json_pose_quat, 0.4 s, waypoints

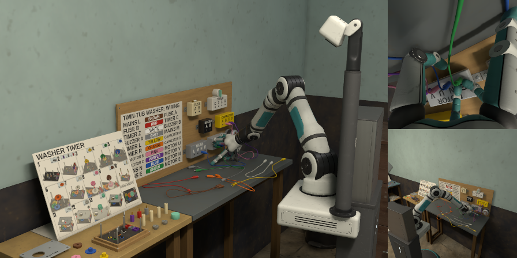R 661 -436 47, 81 -21 -55, 57 1 82, 52, tips 0 -29 133, 111 -35 131, 10 34 134, -10 36 134, -112 -36 130. Base. Camera -267 1811 721, 42 -88 -22, -90 -43 0
{"arm": {"position": [0.661, -0.436, 0.047], "rotation": [0.395, 0.655, 0.589, 0.259], "gripper": 0.052, "thumb": [0.000, -0.029, 0.133], "index": [0.111, -0.035, 0.131], "middle": [0.010, 0.034, 0.134], "ring": [-0.010, 0.036, 0.134], "little": [-0.112, -0.036, 0.130]}, "base": [0.000, 0.000, 0.000]}

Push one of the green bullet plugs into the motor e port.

{"arm": {"position": [0.626, -0.418, 0.067], "rotation": [0.345, 0.666, 0.606, 0.264], "gripper": 0.046, "thumb": [0.000, -0.028, 0.132], "index": [0.113, -0.036, 0.129], "middle": [0.019, 0.026, 0.133], "ring": [-0.019, 0.027, 0.134], "little": [-0.113, -0.037, 0.129]}, "base": [0.000, 0.000, -0.001]}
